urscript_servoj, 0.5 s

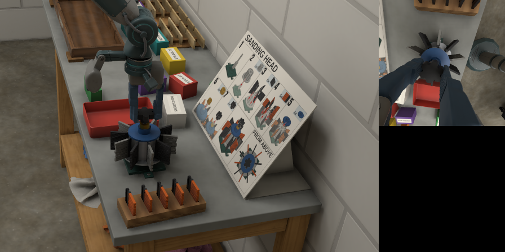R joints 4 43 92 1 45 -88, 631 -43 150, 0 1 -100, -99 12 0, 41. Torso joints 281. Camera 292 -1296 993, 30 78 -55, 95 -31 8
servoj([0.0740, 0.7479, 1.6080, 0.0100, 0.7790, -1.5355])
rq_move(139)
set_torso([0.281])

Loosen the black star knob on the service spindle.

servoj([0.0975, 0.7700, 1.5622, -0.0141, 0.8051, -2.6923])
rq_move(167)
